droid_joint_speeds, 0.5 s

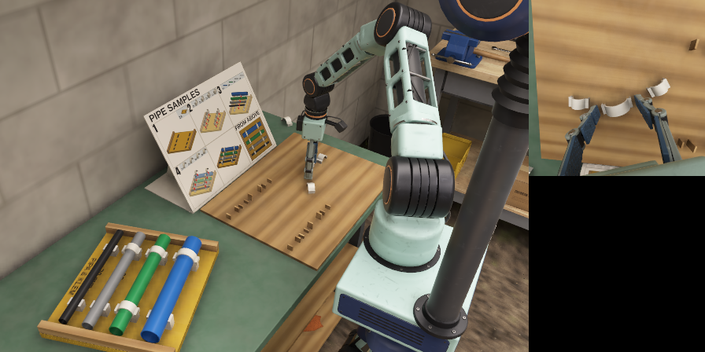R joints 65 57 26 89 -34 42 -41, 406 -404 34, 0 0 -100, -30 95 0, 75. Torso joints 431. Base. Camera -70 749 943, 38 -69 -61, -87 -50 2

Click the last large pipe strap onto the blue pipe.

[0.00, 0.01, 0.00, -0.01, 0.00, 0.00, 0.00, 0.62, 0.000, 0.000, 0.000, 0.000]
